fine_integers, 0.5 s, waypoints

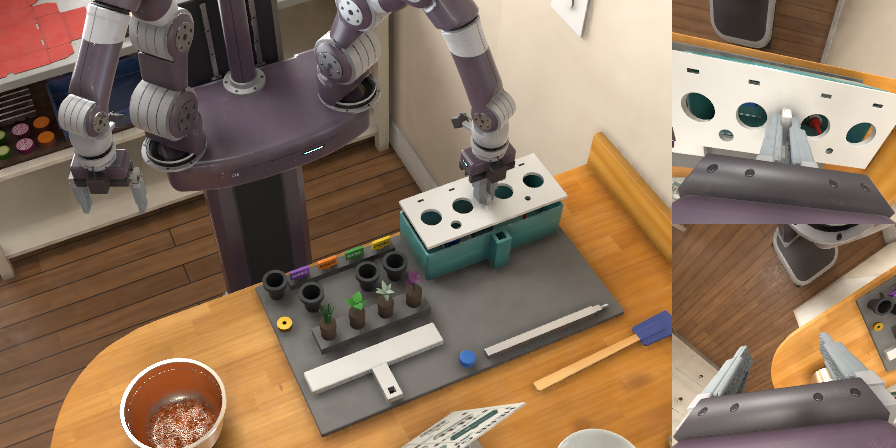R 182 -333 261, 0 0 -100, 42 91 0, 94. L 358 349 144, 1 0 -100, -1 100 0, 11. Base. Camera 1378 -324 1519, -60 21 -77, 38 92 -5
18248,-33311,26102,6728,30664,-64,9400,35819,34880,14420,-80,31347,-16,1143,0,0,0

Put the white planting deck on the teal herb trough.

18213,-33344,26097,6728,30663,-47,9400,35745,34863,13189,-78,31340,-10,0,-6,-5,0
